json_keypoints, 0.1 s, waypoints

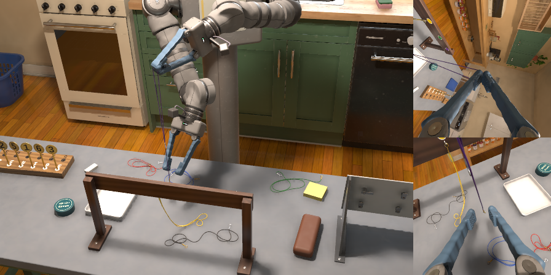R 693 -289 954, 53 -48 -70, -67 -75 0, 30. L 703 -297 1312, 42 -85 -31, 14 -28 95, 0. Camera 1907 -356 1965, -79 12 -60, 18 98 -5
{"right": {"points": [629.6, -231.7, 1037.5, 710.2, -270.3, 953.6, 676.8, -307.7, 953.6]}, "left": {"points": [653.2, -194.6, 1349.1, 704.6, -299.9, 1321.5, 701.9, -294.4, 1302.4]}}

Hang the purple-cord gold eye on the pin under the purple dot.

{"right": {"points": [671.7, -219.7, 1026.6, 727.3, -289.6, 942.6, 680.9, -308.7, 942.7]}, "left": {"points": [653.3, -194.5, 1349.0, 704.7, -299.9, 1321.4, 702.0, -294.3, 1302.4]}}
